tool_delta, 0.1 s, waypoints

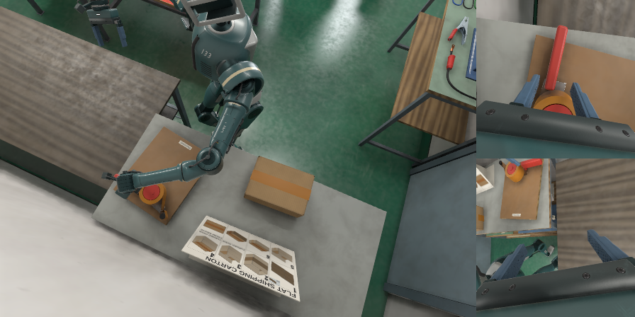R -494 843 776, 7 81 -58, -94 24 23, 108. L -421 1060 225, -28 94 17, 52 0 85, 56. Base. Camera 1162, 3 95 31, 100 -3 0

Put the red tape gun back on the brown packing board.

R500499500509502505500 L508539437500499499500 B500500500
